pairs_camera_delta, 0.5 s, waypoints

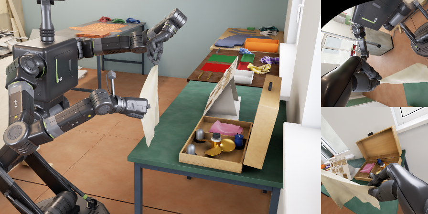R -72 -7 1425, 15 8 98, 98 8 -16, 0, tips 15 37 125, 25 48 125, 8 48 126, -10 43 56, -22 42 51. L -20 -197 1582, 6 99 -13, 98 -3 19, 0, tips 15 -43 125, 26 -49 125, 8 -50 126, -10 -43 56, -22 -42 51. Base. Camera 1556, 2 -93 -36

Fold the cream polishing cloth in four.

R: position x=-4 y=-11 z=-8 rotation rx=-3.6 ry=+0.3 rz=+0.7 thumb thumb_x=+2 thumb_y=+22 thumb_z=-8 index index_x=-4 index_y=-9 index_z=-3 middle middle_x=-3 middle_y=-10 middle_z=-6 ring ring_x=+0 ring_y=+0 ring_z=+0 little little_x=+1 little_y=+0 little_z=+0 | L: position x=-1 y=+2 z=+6 rotation rx=-0.5 ry=+1.1 rz=+0.0 thumb thumb_x=+2 thumb_y=-19 thumb_z=-8 index index_x=-5 index_y=+10 index_z=-5 middle middle_x=-3 middle_y=+9 middle_z=-6 ring ring_x=+0 ring_y=+0 ring_z=+0 little little_x=+1 little_y=+1 little_z=+1
